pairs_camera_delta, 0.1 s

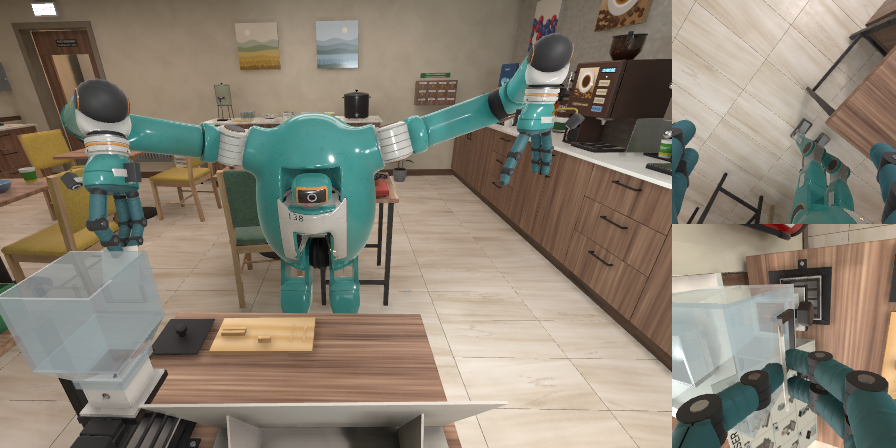R -352 38 527, 11 99 1, 5 -2 100, 0, tips 0 -7 145, 12 7 147, -12 8 146. L 420 -115 724, 2 91 40, -83 24 -50, 126, tips 0 75 145, 12 -74 147, -12 -74 147. Base. Camera 601, -2 -91 -41

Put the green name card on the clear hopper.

R: position x=+0 y=+6 z=+1 rotation rx=+0.0 ry=+0.1 rz=-0.5 thumb thumb_x=+0 thumb_y=+8 thumb_z=-4 index index_x=+0 index_y=-6 index_z=-2 middle middle_x=+0 middle_y=-6 middle_z=-3 | L: position x=+0 y=+0 z=+0 | base forward=+0 left=+0 turn_left=+0.0
